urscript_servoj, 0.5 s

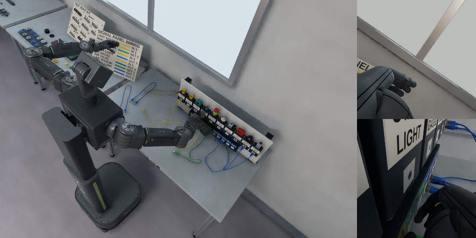R joints 67 35 -99 57 33 -60 155, 668 -365 58, 56 6 -83, 0 -100 -7, 9, tips 16 23 91, 15 51 92, 6 37 62, -8 34 55, -18 32 50. L joints 79 101 -87 113 150 -6 19, 507 403 385, 55 -79 -26, -82 -57 0, 81, tips 13 10 103, 18 -89 104, 3 -90 105, -11 -90 102, -24 -88 86. Torso joints 799. Base. Camera -277 -697 1390, 51 32 -79, 66 -74 13
servoj([1.1653, 0.6028, -1.7303, 0.9913, 0.5772, -1.0550, 2.7009]) # right
rq_move(227) # right
set_thumb([0.016, 0.023, 0.091]) # right
set_index([0.015, 0.051, 0.092]) # right
set_middle([0.006, 0.037, 0.062]) # right
set_ring([-0.008, 0.034, 0.055]) # right
set_little([-0.018, 0.032, 0.050]) # right
servoj([1.3707, 1.7711, -1.5252, 1.9680, 2.6105, -0.1123, 0.3317]) # left
rq_move(0) # left
set_thumb([0.013, 0.010, 0.103]) # left
set_index([0.018, -0.089, 0.104]) # left
set_middle([0.003, -0.090, 0.105]) # left
set_ring([-0.011, -0.090, 0.102]) # left
set_little([-0.024, -0.088, 0.086]) # left
set_torso([0.799])
set_base([0.000, 0.000, 0.0000])

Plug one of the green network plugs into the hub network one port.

servoj([1.1661, 0.6095, -1.7310, 1.0089, 0.5724, -1.0661, 2.7076]) # right
rq_move(221) # right
set_thumb([0.013, 0.022, 0.090]) # right
set_index([0.014, 0.055, 0.092]) # right
set_little([-0.018, 0.032, 0.051]) # right
set_base([0.000, 0.000, 0.0003])
